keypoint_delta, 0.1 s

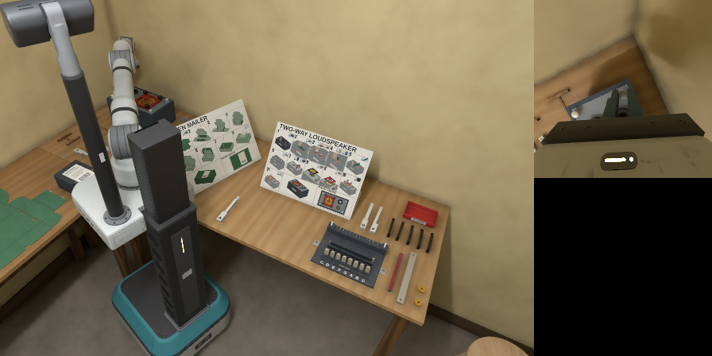R -683 1038 1851, -21 95 24, 75 0 66, 15. Base. Camera 2012, 3 68 73, 100 -5 0

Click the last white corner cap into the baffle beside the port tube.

R501505500510501509488501489 B500500500
